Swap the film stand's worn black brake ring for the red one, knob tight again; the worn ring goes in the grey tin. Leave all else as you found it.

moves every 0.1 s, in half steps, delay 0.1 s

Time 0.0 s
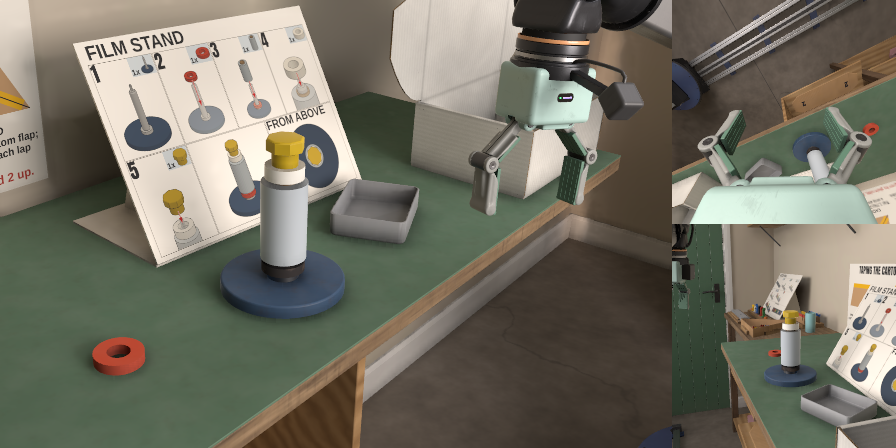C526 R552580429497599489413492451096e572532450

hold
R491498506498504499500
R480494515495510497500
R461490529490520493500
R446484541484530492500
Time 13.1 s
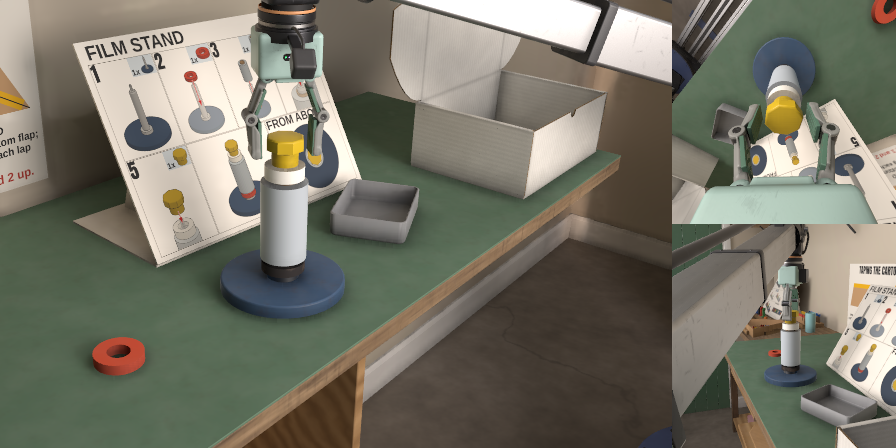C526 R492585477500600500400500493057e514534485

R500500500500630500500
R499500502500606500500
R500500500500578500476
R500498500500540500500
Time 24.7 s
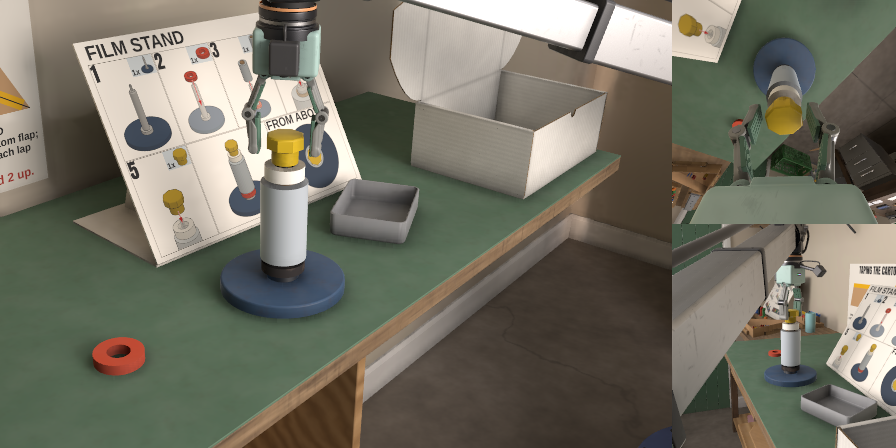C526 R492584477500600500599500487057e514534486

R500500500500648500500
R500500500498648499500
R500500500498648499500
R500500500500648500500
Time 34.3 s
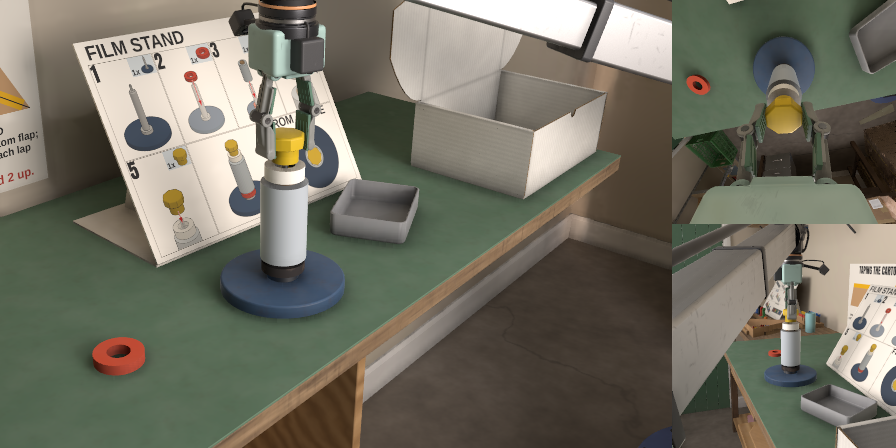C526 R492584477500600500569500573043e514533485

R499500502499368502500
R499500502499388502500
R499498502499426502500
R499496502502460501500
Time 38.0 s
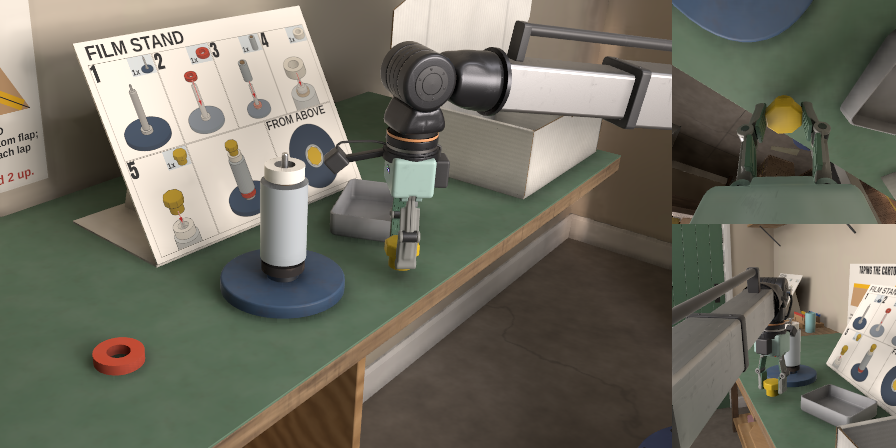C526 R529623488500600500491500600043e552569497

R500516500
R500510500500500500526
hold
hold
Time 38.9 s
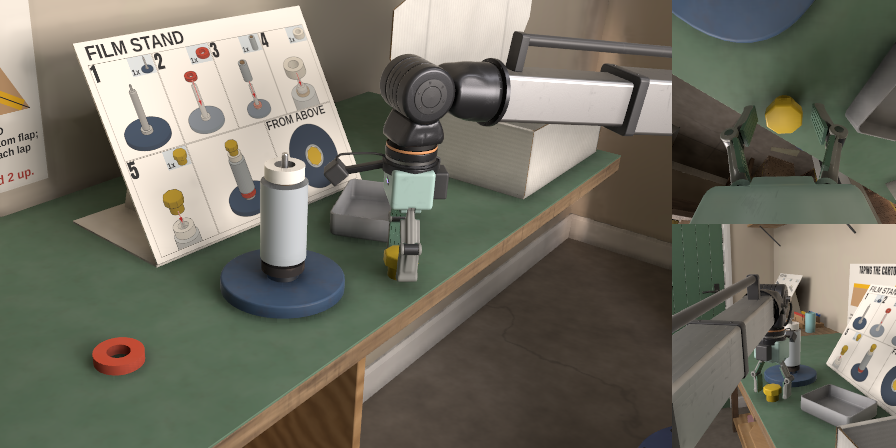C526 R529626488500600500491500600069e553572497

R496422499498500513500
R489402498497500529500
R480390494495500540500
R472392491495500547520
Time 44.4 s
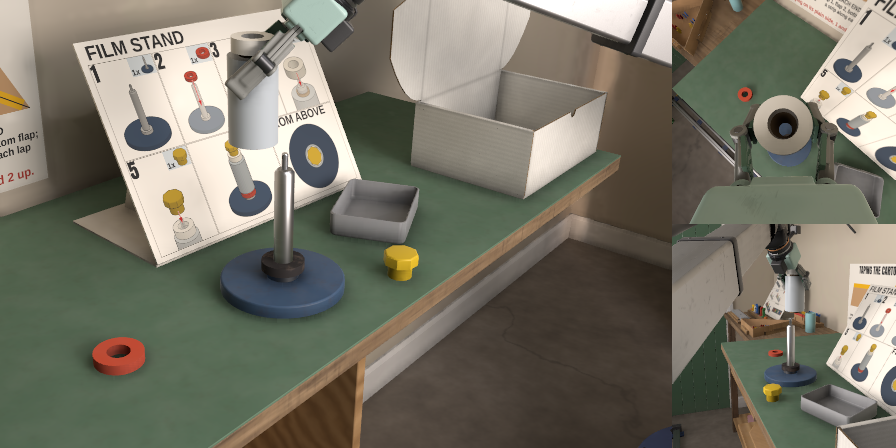C526 R477565473429571494492500600055e541532487

R401594474
R408602476500506500500
R415610479500506500500
R424614480
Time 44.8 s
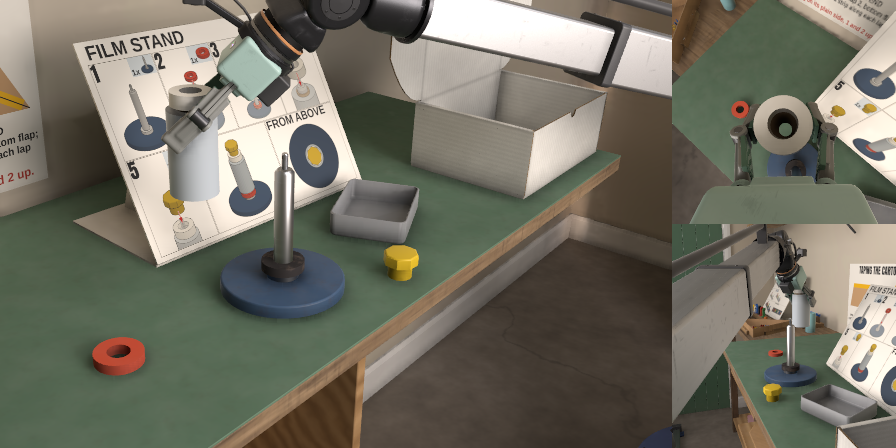C526 R461581469429571496495500600055e525544481

R438618485500504500500
R453612487
R470592491
R485570494
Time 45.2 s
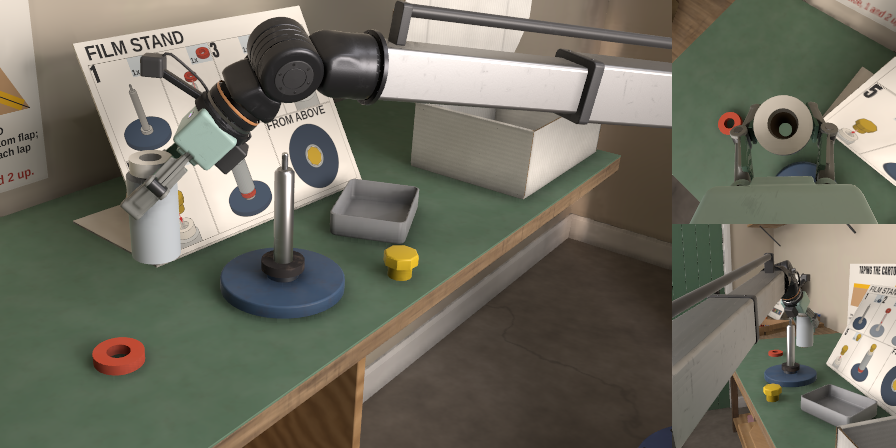C526 R451600467429571498497500600055e514561478

R494538498
R500518500
hold
hold
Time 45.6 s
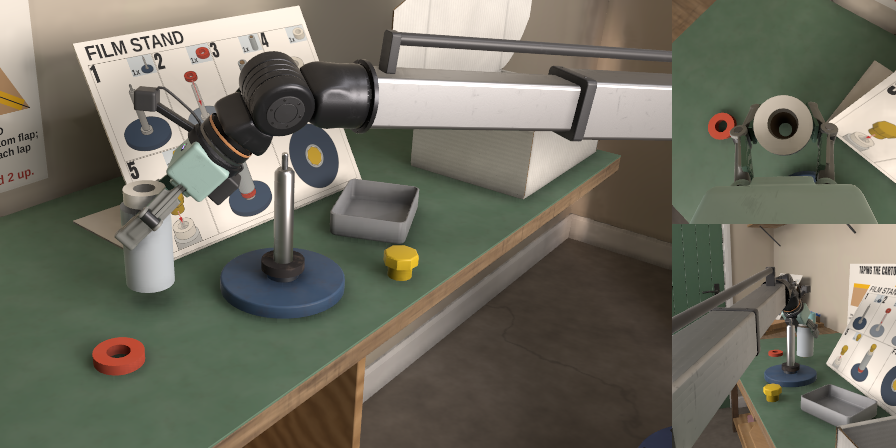C526 R449607466429571498497500600055e512569477

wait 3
R500508500
R500520500
R500528500
R500526500
R500518500
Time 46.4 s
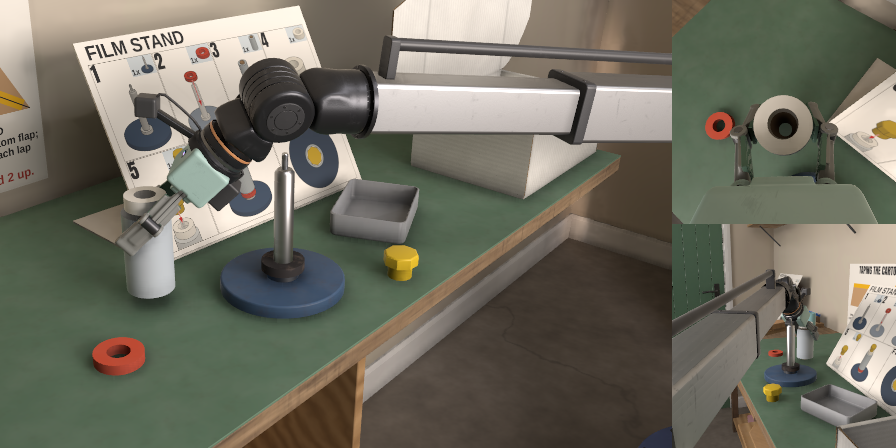C526 R449610466429571498497500600055e512572477

R500510500500500500535
hold
hold
hold
hold
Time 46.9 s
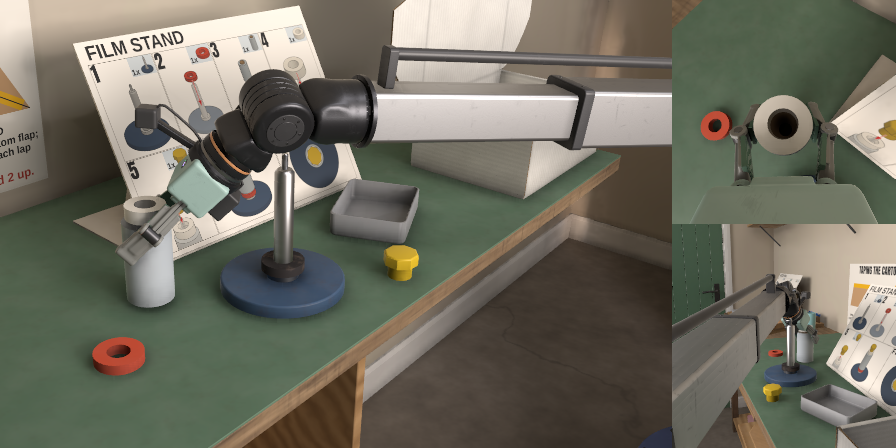C526 R449612466429571498497500600055e512574477

hold
hold
hold
hold
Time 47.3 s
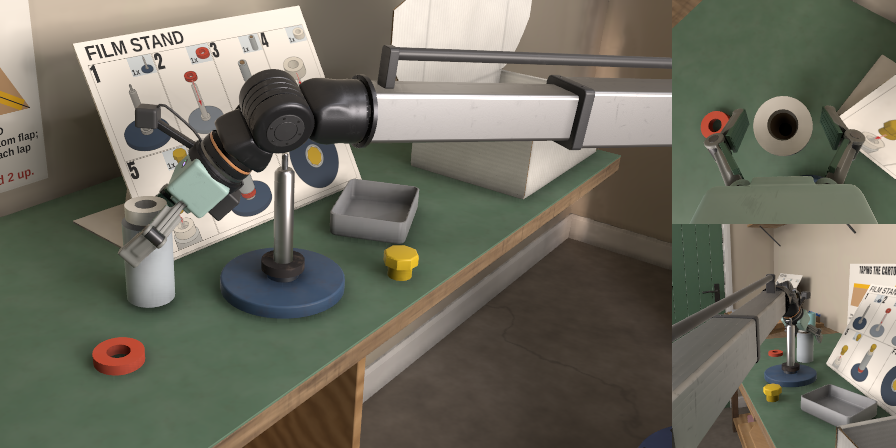C526 R449612466429571498497500600090e512574477

hold
R507484500
R516464501
R534434504501500503500
R550416505499498504500
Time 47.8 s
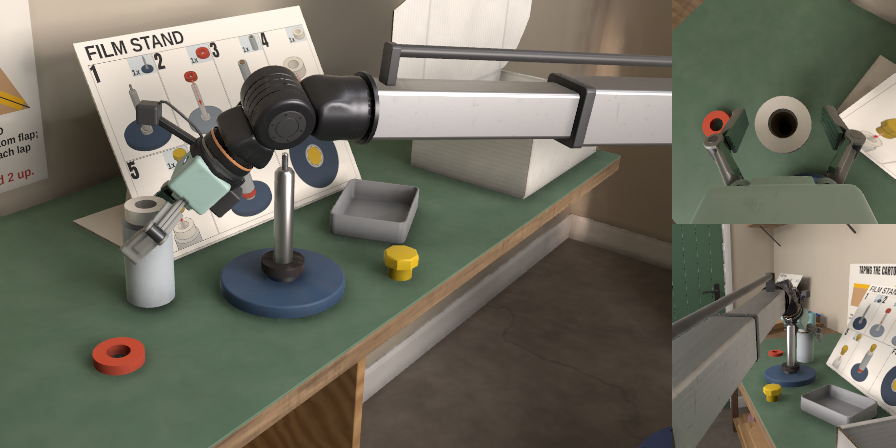C526 R450610466429571498497500600090e513572477

R569404508
R583406513499496504490
R597418517499496504500
R607432520500496507500
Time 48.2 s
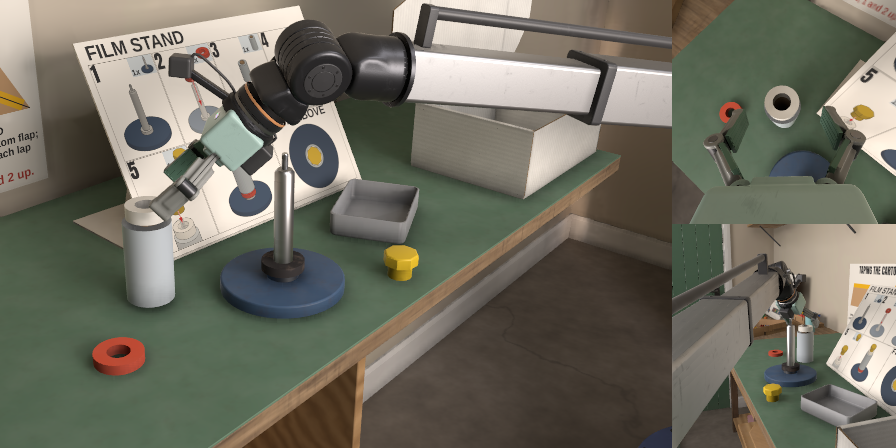C526 R462594468428569497496500600089e528557480

R617456524500496507500
R623482528500496507500
R622514530501496506500
R617540531499496504500
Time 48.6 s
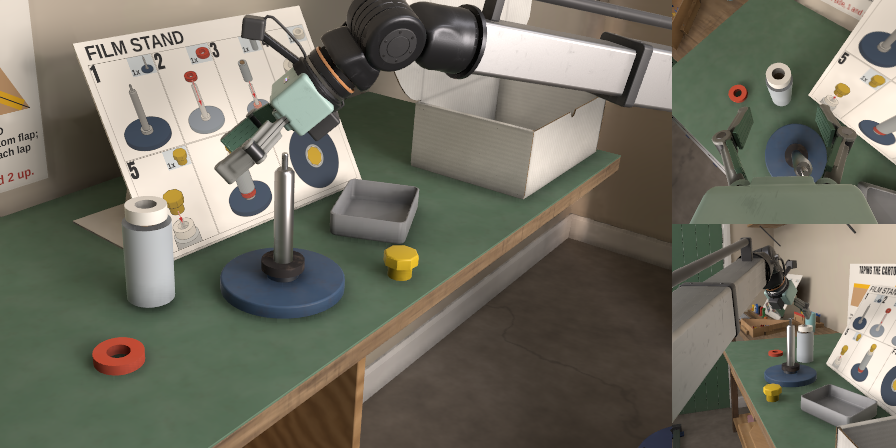C526 R478587471425566495494500600080e543554484

R605566527499496504500
R594584525499496504500
R575596522
R556594517501498503500
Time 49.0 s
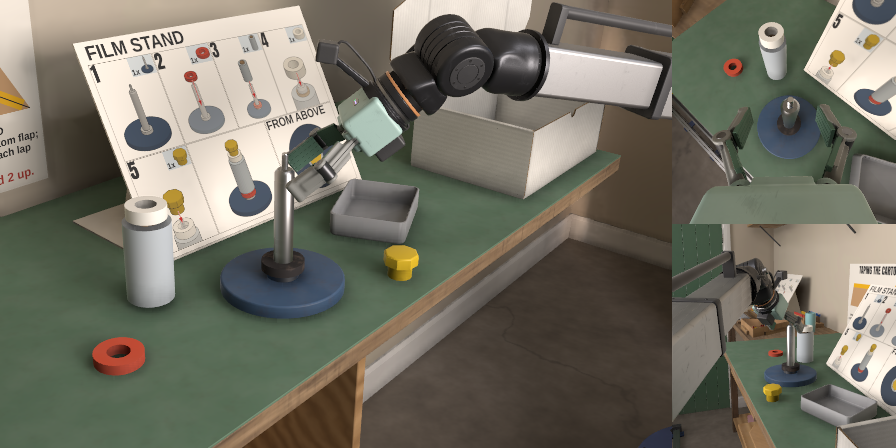C526 R498598476423564493491500600080e566567491

R530580513
R510560507
R498536503
hold
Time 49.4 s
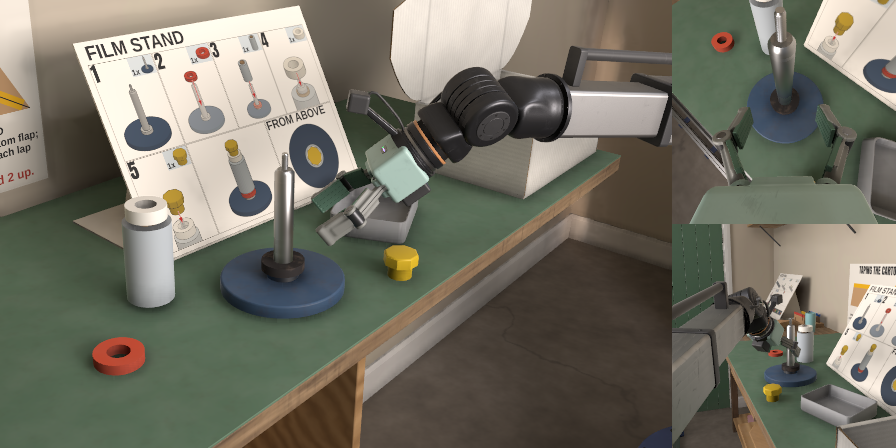C526 R503609478423563493491500600080e570576493

hold
hold
hold
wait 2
R487512498
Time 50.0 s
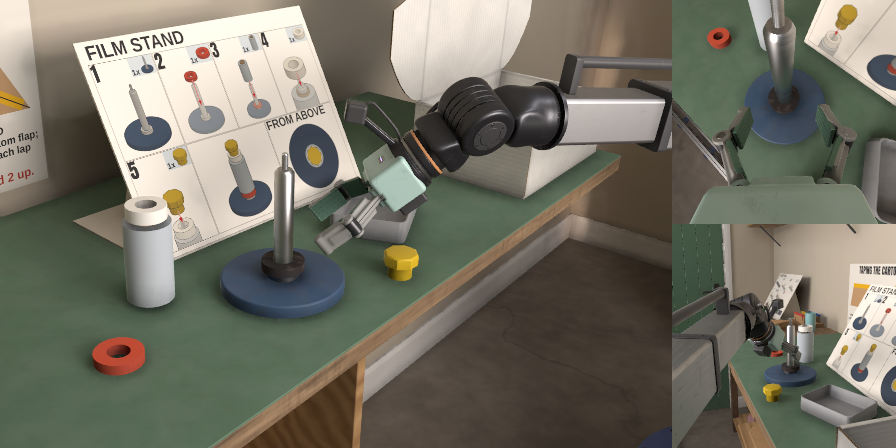C526 R503611478423563493491500600080e569578493

R473524496
R456538494
R446544495
R448540494
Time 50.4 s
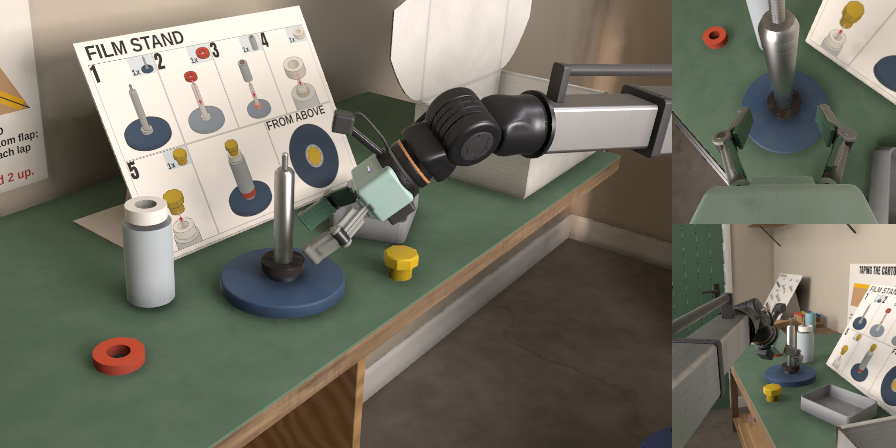C526 R497616477423563493491500600080e564582492

R457534495
R473522496
hold
hold
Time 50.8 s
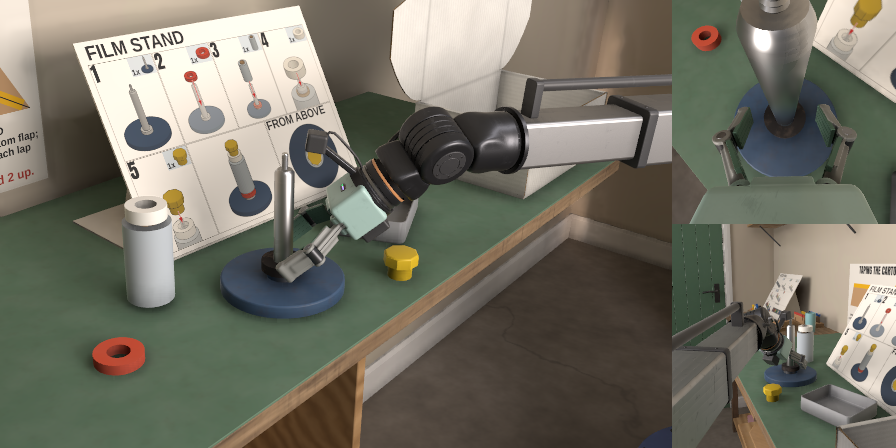C526 R492621476423563493491500600080e559586491

hold
R500500500500500500463
hold
hold
hold
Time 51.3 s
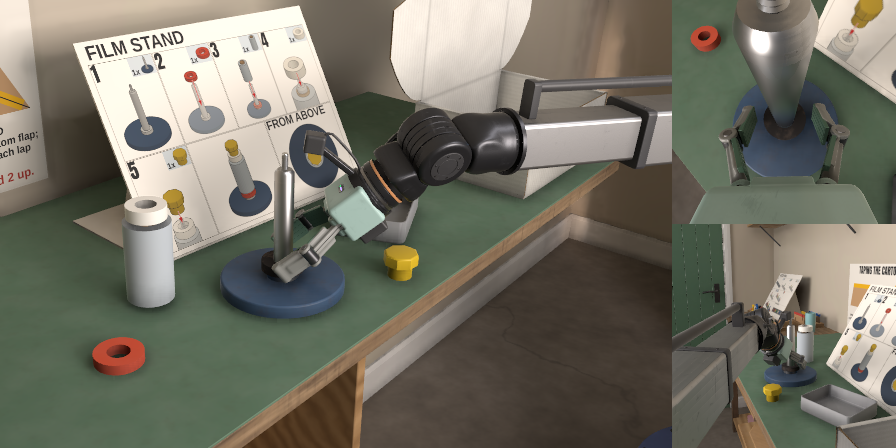C526 R491621476423563493491500600061e558586491

hold
hold
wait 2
R500480500
R500456500
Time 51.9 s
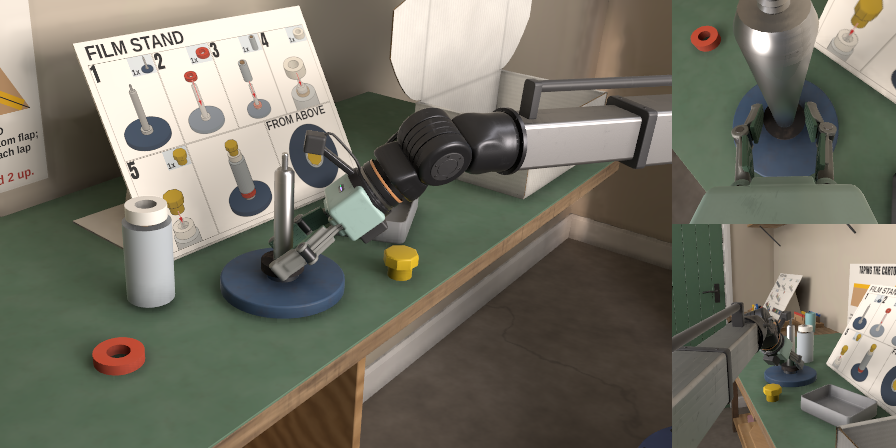C526 R491621476423563493491500600052e558586491

R500420500
R500394500
R500378500
R500372500
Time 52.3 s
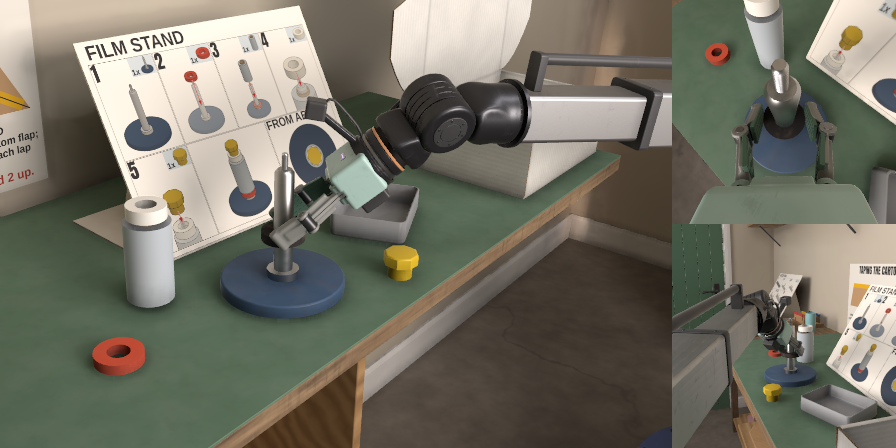C526 R491608476423563493491500600052e558577491

R500372500
R499376502
R502394504
R507416512499502502500
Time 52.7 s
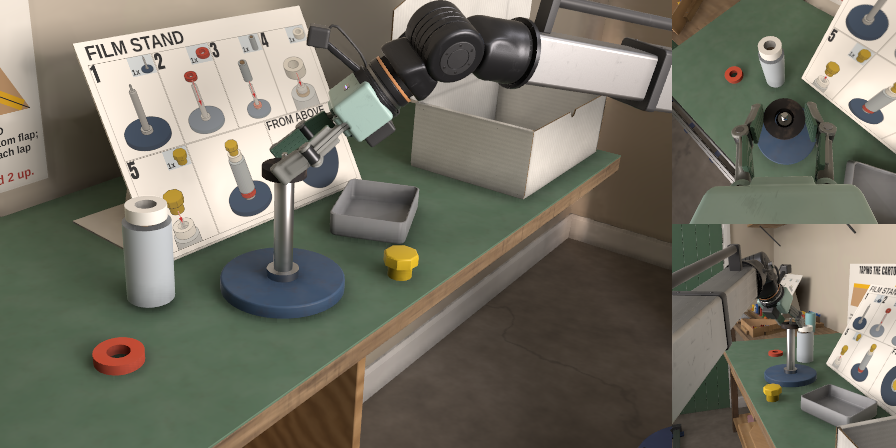C526 R492587476423563493491500600052e558558491

R518446531
R529472553500504500500
R543502582500506500500
R554526602500510500500
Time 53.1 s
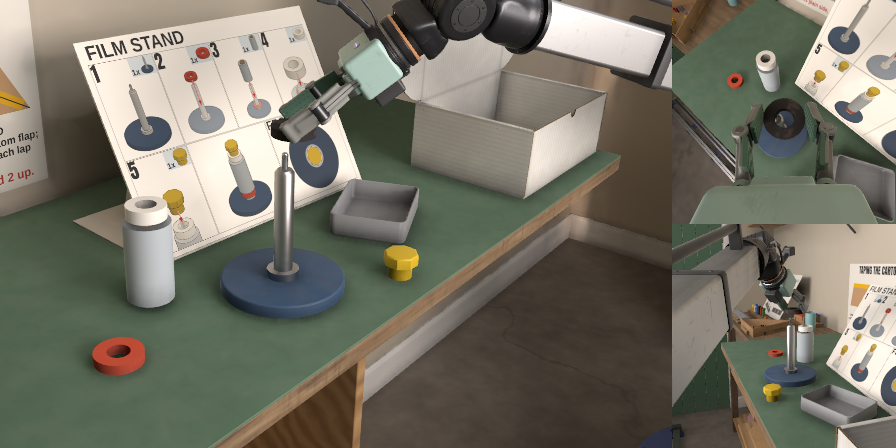C526 R495578482423563494492500600052e560549494

R562544615500512500500
R565554619500514500500
R564562616500514500500
R562570612500514500500
